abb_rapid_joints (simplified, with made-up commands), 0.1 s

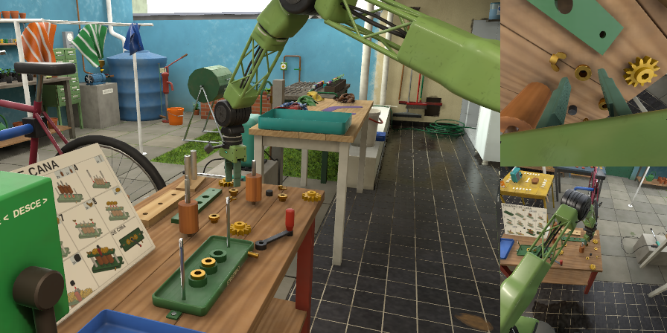R joints 20 62 82 0 35 -77, 940 -320 43, 0 0 -100, 84 -55 0, 48. Torso joints 775. Base. Camera 252 892 524, 44 -85 -29, -89 -46 0
MoveAbsJ [20.0,62.4,82.3,0.0,35.4,-77.0], v10, fine, tool0;
g_MoveTo 48.1;
Set_torso [775.0];
Set_base [0.0,0.0,0.0];

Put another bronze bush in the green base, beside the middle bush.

MoveAbsJ [20.0,62.5,82.4,-0.1,35.1,-77.0], v20, fine, tool0;
Set_base [0.0,0.2,0.0];
